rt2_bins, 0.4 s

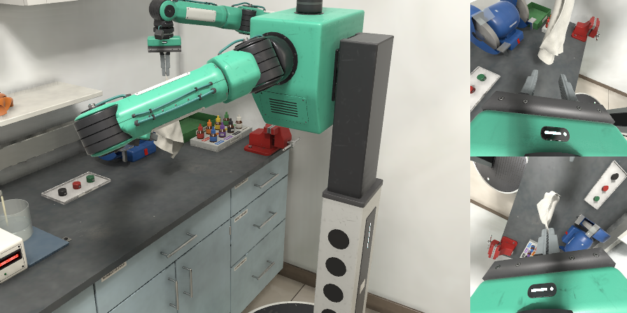R 585 -12 422, 0 0 -100, 76 65 0, 2. L 538 154 246, 23 -83 -51, -96 -27 0, 45. Base. Camera -520 1298 832, 49 -78 -39, -85 -53 1

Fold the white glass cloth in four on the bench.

0 128 125 129 128 129 176 255 132 128 126 128 129 118 151 128 128 128
